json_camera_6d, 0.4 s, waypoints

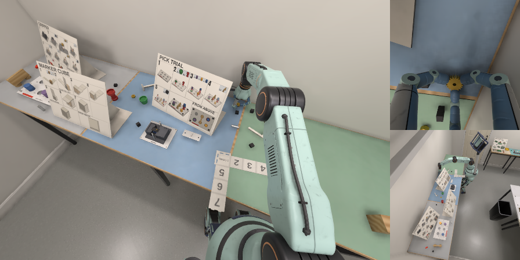R 265 -155 912, -1 52 85, 67 -63 39, 23, tips 0 -20 132, 17 10 132, -16 9 132. Base. Head 5 59. Camera 706, 0 -52 -86
{"arm": {"position": [0.265, -0.155, 0.912], "rotation": [-0.739, -0.577, 0.348, 0.673, -0.627, 0.392], "gripper": 0.023, "thumb": [0.000, -0.020, 0.132], "index": [0.017, 0.010, 0.132], "middle": [-0.016, 0.009, 0.132]}, "base": [0.000, 0.000, 0.000], "head": [0.095, 1.026]}

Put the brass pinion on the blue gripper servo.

{"arm": {"position": [0.235, -0.242, 0.798], "rotation": [-0.788, -0.585, 0.193, 0.616, -0.750, 0.240], "gripper": 0.008, "thumb": [0.000, -0.018, 0.131], "index": [0.012, 0.007, 0.130], "middle": [-0.013, 0.007, 0.130]}, "base": [0.000, 0.000, 0.000], "head": [0.095, 1.026]}
